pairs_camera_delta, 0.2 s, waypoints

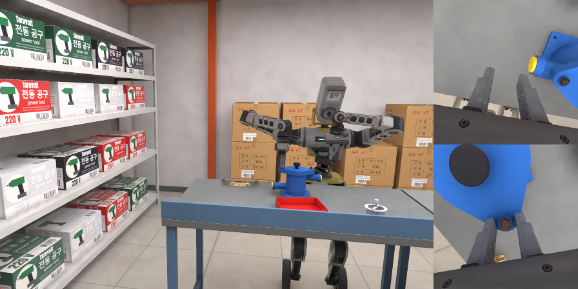R 351 108 1628, -1 99 17, -36 16 -92, 26. L 606 66 1566, -1 98 17, -99 -3 15, 31. Base. Camera 1384, 1 -99 -17

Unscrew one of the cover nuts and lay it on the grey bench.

R: position x=+0 y=+0 z=+0 rotation rx=+0.0 ry=-0.2 rz=-0.1 grip=-26 | L: position x=+0 y=+0 z=+0
